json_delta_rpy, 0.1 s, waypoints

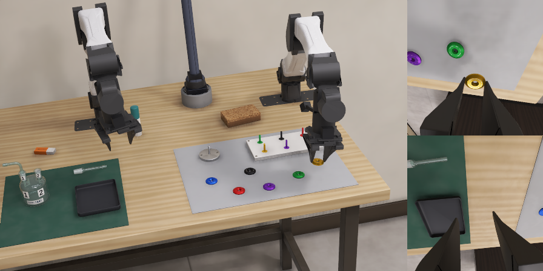R 403 -253 115, 8 10 -99, -24 97 7, 54. L 520 255 61, 18 -8 -98, 7 100 -7, 31. Camera 1950 -177 1023, -86 8 -51, 14 99 -7

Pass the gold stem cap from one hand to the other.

{"right": {"position": {"x": 3.1, "y": 23.1, "z": 1.7}, "rotation": {"roll": 2.4, "pitch": -3.8, "yaw": 5.5}}, "left": {"position": {"x": -8.8, "y": -23.5, "z": 14.6}, "rotation": {"roll": -6.6, "pitch": 0.2, "yaw": -1.6}}}
